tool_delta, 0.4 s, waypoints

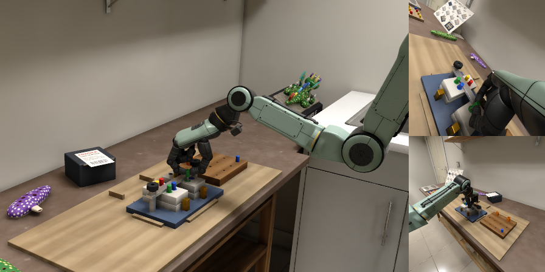R -22 589 1343, -8 100 0, -100 -8 2, 1, tips 22 41 128, 26 66 131, 8 54 76, -13 52 67. Base. Camera 1477, 2 33 94, 100 -5 0

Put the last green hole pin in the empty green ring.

R500499514500500500499t501508497i500492496m500500500r500500500 B500500500
